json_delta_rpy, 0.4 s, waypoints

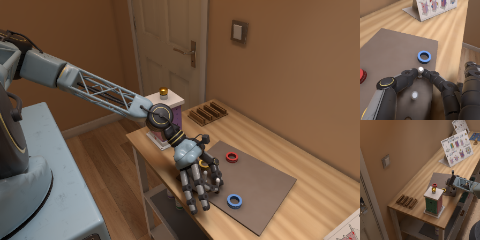R 535 54 864, 28 -71 -65, -92 -40 4, 4, tips 0 -15 175, 30 112 167, 0 12 177, -30 109 169. Base. Camera 158 -308 1474, 46 68 -57, 81 -58 -3

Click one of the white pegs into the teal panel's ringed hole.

{"arm": {"position": {"x": 0.1, "y": 0.3, "z": 7.6}, "grip": 0.00, "thumb": {"thumb_x": 0.0, "thumb_y": 13.2, "thumb_z": -5.6}, "index": {"index_x": 0.0, "index_y": -11.8, "index_z": 6.9}, "middle": {"middle_x": 0.0, "middle_y": -21.3, "middle_z": -9.8}, "ring": {"ring_x": 0.0, "ring_y": -9.7, "ring_z": 5.8}}}
